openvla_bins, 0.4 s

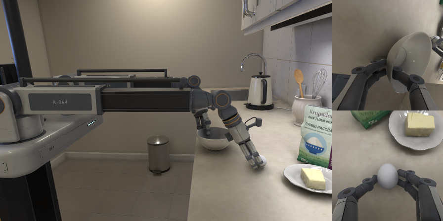R 307 170 777, 52 85 9, -19 21 -96, 39, tips 0 -29 145, 12 28 147, -12 26 146. L 180 101 1002, 21 93 -29, 21 -34 -92, 0, tips 0 7 145, 12 -8 146, -12 -7 146. Camera 399, -6 -97 -24

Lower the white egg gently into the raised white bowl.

126 100 123 127 107 124 48 128 128 128 128 128 128 128 128 128 128 121 126 106 131 122 0 128 128 128 128 128 128 128 128 128
